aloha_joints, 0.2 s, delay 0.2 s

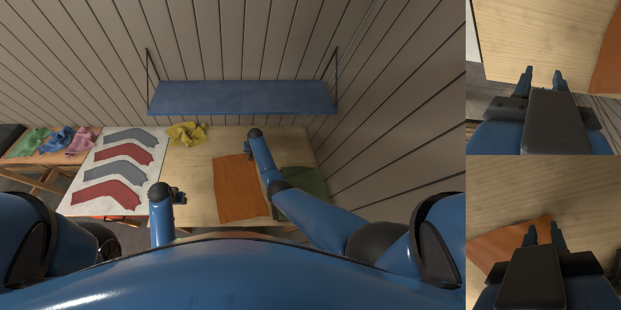R joints -12 28 60 -2 -79 12, 625 -109 38, 17 0 -99, 1 -100 0, 30. L joints 12 -24 132 1 -100 -11, 307 257 103, 13 0 -99, 1 -100 0, 43. Torso joints 726. Base. Head 0 58. Camera 100 1 857, 53 0 -85, 0 -100 0
[0.204, -0.418, 2.298, 0.025, -1.748, -0.184, 0.46, -0.207, 0.488, 1.047, -0.034, -1.372, 0.201, 0.32, 0.726, 0.000, 0.000, 0.000, 0.000, 1.012]

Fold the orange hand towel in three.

[0.205, -0.417, 2.297, 0.025, -1.748, -0.185, 0.46, -0.130, 0.334, 1.369, -0.027, -1.488, 0.120, 0.32, 0.726, 0.000, 0.000, 0.000, 0.001, 1.011]
